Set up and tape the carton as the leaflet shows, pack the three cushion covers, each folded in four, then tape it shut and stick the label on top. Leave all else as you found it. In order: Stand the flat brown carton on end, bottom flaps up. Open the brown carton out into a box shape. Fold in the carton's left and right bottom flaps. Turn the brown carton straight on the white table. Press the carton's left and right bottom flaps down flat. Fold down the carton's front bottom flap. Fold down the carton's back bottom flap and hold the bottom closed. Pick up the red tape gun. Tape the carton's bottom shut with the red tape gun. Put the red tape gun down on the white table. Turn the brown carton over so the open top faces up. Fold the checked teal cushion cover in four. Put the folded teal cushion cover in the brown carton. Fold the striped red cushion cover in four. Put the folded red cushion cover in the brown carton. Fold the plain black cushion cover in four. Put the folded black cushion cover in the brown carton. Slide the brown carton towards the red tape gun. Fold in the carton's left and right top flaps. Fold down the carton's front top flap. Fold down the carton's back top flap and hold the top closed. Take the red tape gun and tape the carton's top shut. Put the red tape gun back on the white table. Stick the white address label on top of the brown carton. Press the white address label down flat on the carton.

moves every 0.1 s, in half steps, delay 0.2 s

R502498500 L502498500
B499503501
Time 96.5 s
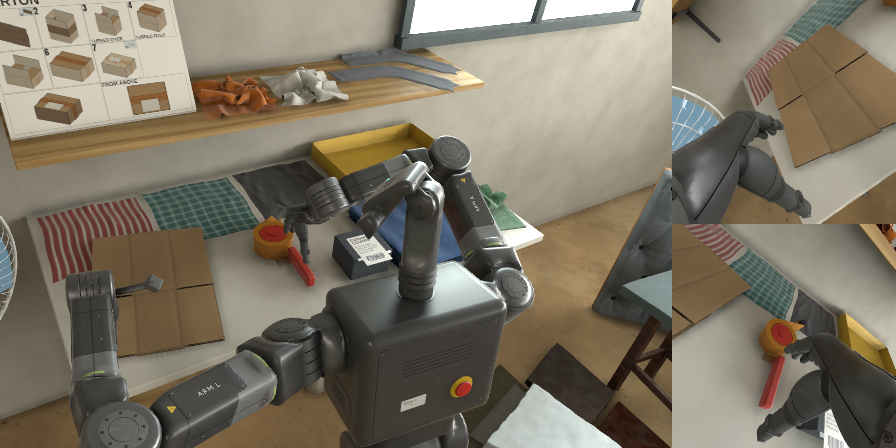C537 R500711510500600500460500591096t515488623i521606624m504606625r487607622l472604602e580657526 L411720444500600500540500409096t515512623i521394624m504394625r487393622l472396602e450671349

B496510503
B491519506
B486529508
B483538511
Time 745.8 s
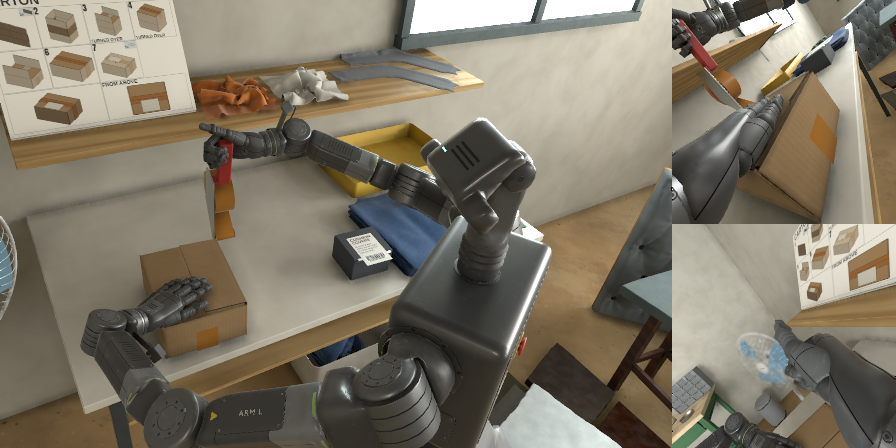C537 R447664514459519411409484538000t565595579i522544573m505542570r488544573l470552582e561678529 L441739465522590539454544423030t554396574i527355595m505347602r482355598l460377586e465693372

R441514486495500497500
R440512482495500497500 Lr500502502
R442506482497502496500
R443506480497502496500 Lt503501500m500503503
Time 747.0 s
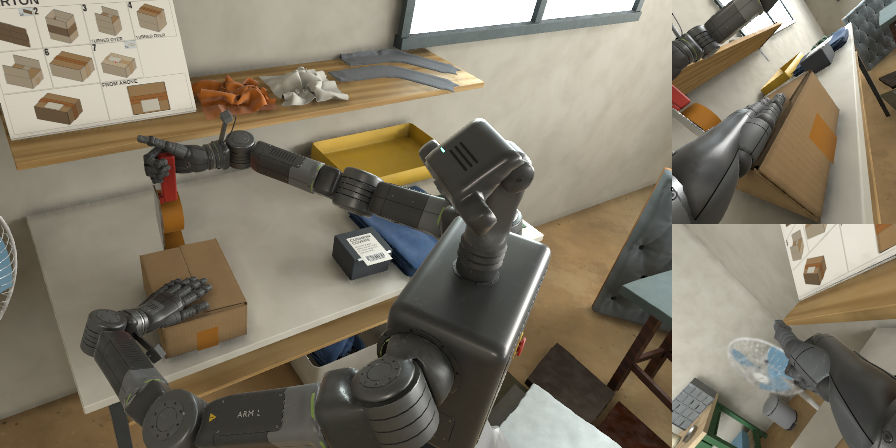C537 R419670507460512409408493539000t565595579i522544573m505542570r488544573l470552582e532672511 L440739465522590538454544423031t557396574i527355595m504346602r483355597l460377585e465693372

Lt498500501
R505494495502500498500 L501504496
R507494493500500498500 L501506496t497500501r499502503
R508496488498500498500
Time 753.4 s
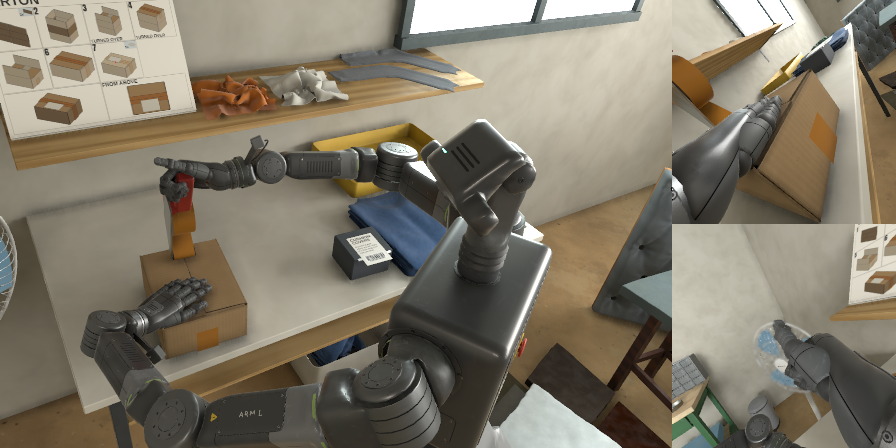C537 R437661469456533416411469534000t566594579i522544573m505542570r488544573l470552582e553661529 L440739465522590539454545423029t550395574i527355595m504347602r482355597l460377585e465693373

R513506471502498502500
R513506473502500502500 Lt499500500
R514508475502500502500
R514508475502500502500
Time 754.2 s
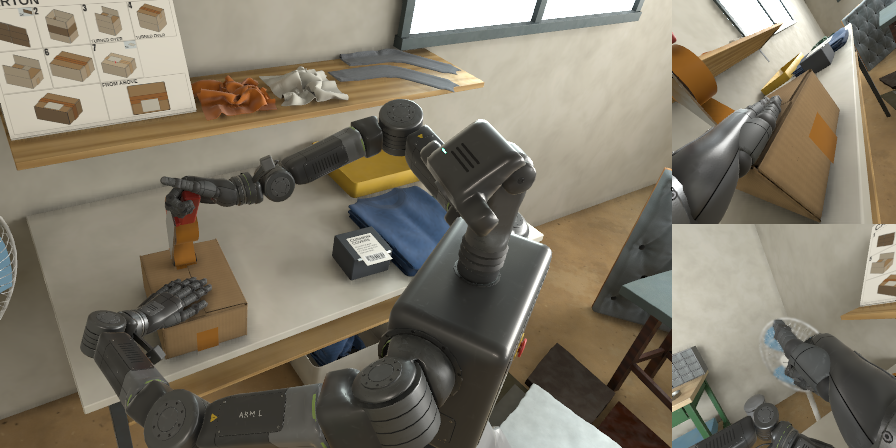C537 R442664460456538419412463530000t566594579i522544573m505542570r488544573l470552582e551637526 L440739465522589539454545423029t551395574i527355595m504347602r482355597l460377585e465693373

R514508475502500502500 Lt499500501
R514510475502500502500
R512510475502500502500
R509506484502500502500
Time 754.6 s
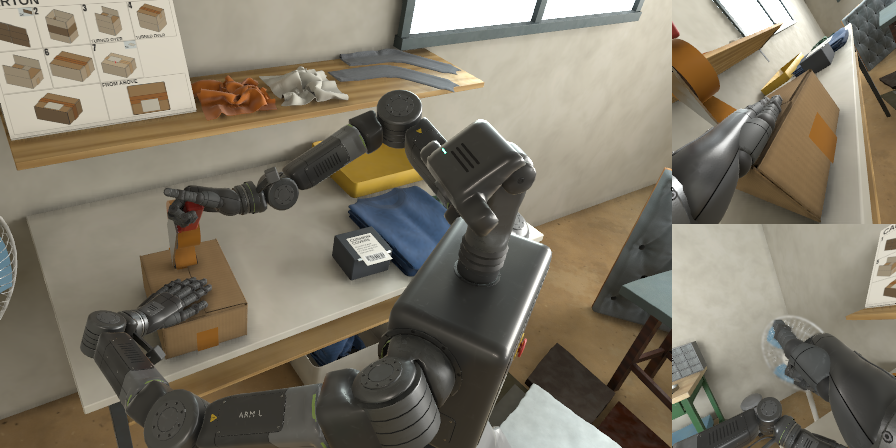C537 R445667454454541421414459528000t566594579i522544573m505542570r488544573l470552582e548630523 L440739465522589539454545423029t551395574i527355595m504347602r482355597l460377585e465693373

R504502491
hold
Lt500501500
R502498500
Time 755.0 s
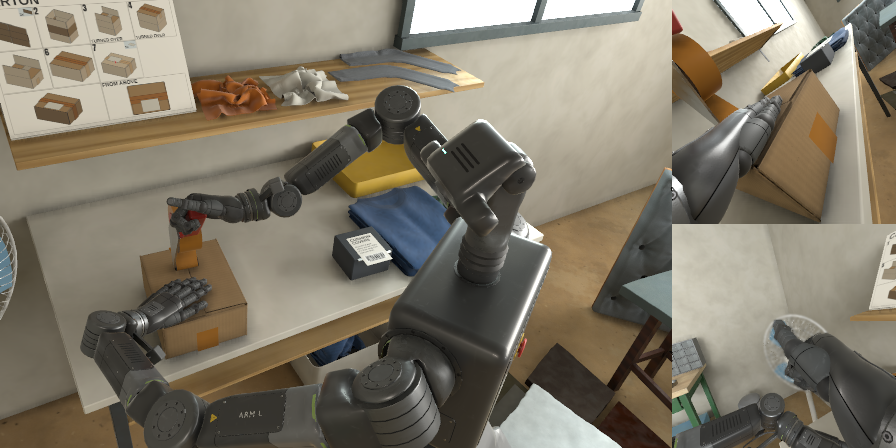C537 R446668451454543422414456527000t566594579i522544573m505542570r488544573l470552582e547629521 L440739465522589539454545423029t551395575i527355595m504347602r482355597l460377585e465693373

L502500498t501500500
L501492496t503500500r499501502
L499480494t501500500m499505505
L492470491498498500500t502500500r500501501
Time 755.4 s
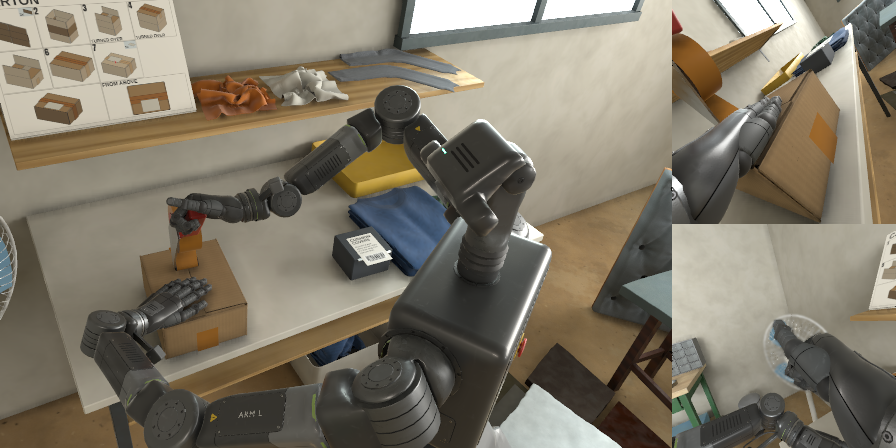C537 R446668451454543422414457527000t566594579i522544573m505542570r488544573l470552582e547628521 L441739465522590539454544423030t552395575i527355595m504347602r482356598l460377585e465693372

L485472486498494500500t503501500r500500499
L476482482498488500500m500497497r501500500
L472490481498486500500m501495495r500497496
L470494481500484500500
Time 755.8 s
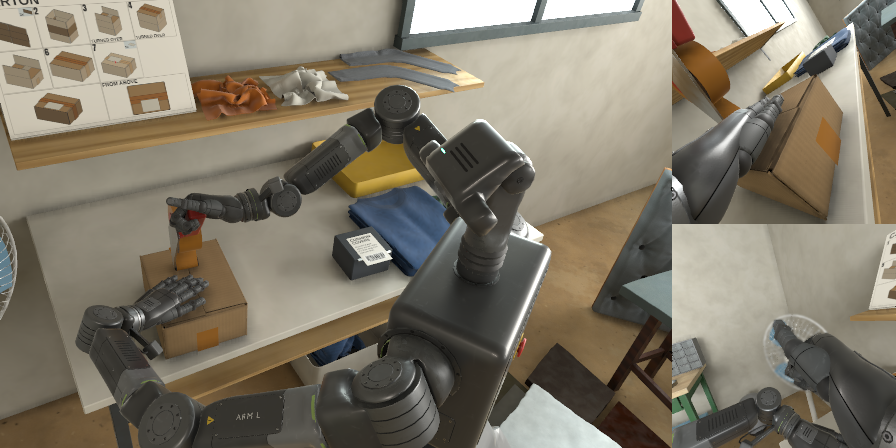C537 R446668451454543422414457527000t566594579i522544573m505542570r488544573l470552582e547628521 L438735462520590538457543421028t555396575i527355595m504352607r482358602l460377585e464691368

L470498481500484500500
L472502481500484500500r500501500
L477510484500486500500r500497496
L482520491500490500500
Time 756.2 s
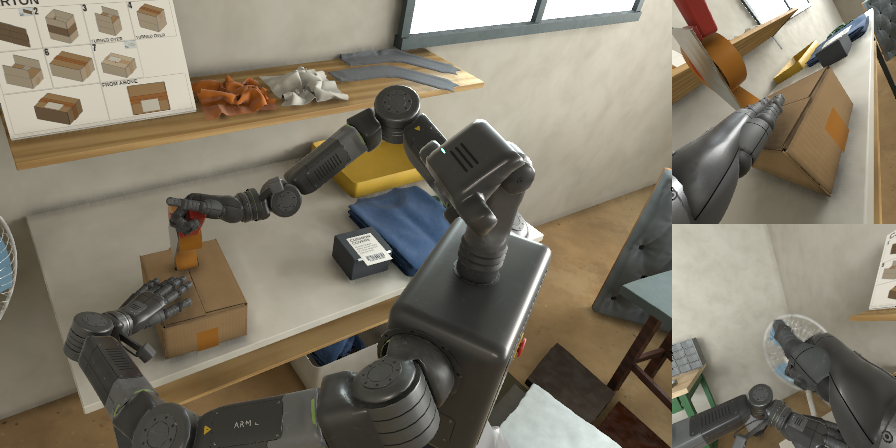C537 R446668451454543422414457527000t566594579i522544573m505542570r488544573l470552582e547628521 L432734459517590539465543417031t555396574i527355595m504347602r483358601l460377585e463691365

L491524496
L498520500
L502512500
L504508499r499499497
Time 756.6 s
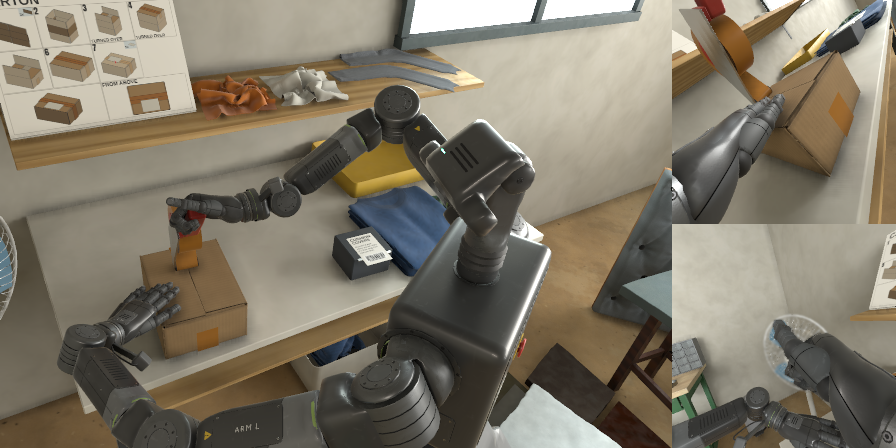C537 R446668451454543422414457527000t566594579i522544573m505542570r488544573l470552582e547628521 L427738457514590541471543414031t555396574i527355595m505347602r483357600l460377585e464693365

hold
Lr499499498
hold
R505500495 Lm500501502r498500498
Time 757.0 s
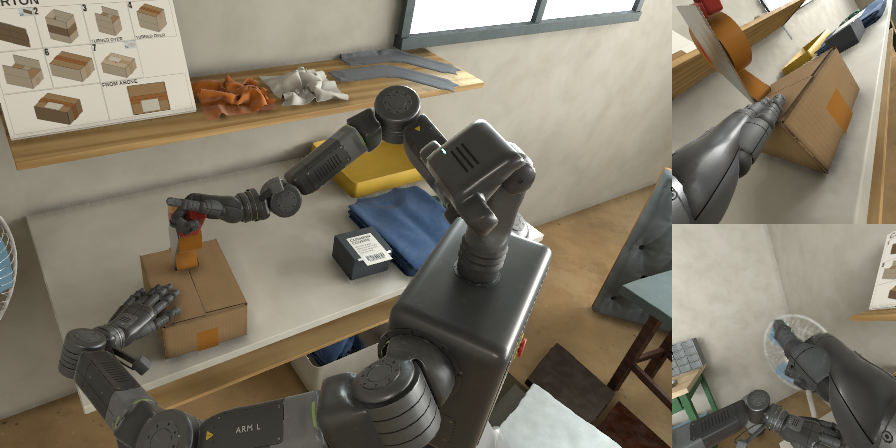C537 R446668451454542422414457527000t566594579i522544573m505542570r488544573l470552582e547628521 L427739457514590542471544415031t555396574i527355595m504346601r483355598l460377585e465693365

R508500486 Lr498500498
R514502477498500500500 Lr498500497
R517504470500500500500 Lm500504504
R520504466500500500500e486480480 Lr499500497
R520504464500500500500e484482479 Lm500503503r500500499
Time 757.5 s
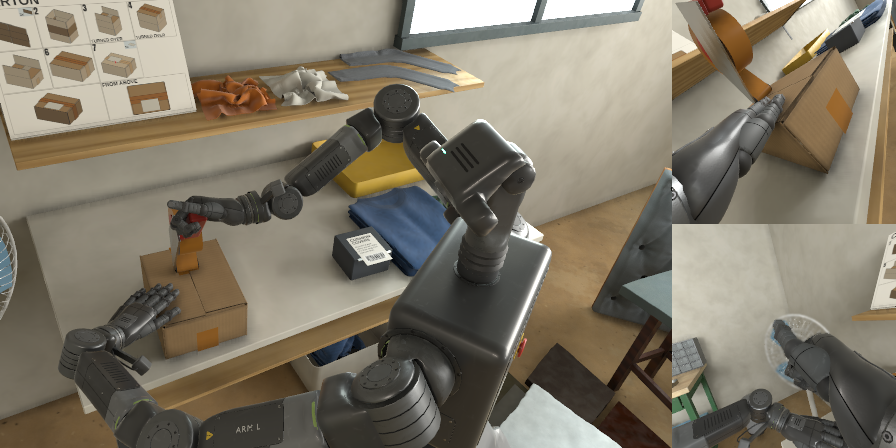C537 R447669449454543422414456527000t566594579i522544573m505542570r488544573l470552582e547627520 L427739457514590542471544415031t555396574i527355595m504345601r482354597l460377585e465694365

R520504464e484486480 Lm500502502r501499500
R520504466500500500500e487488482 Lr501499501
R520504466500500500500e487490482 Lm500503503r501500502
R520506466500500500500e484492480 Li500501501r501502503
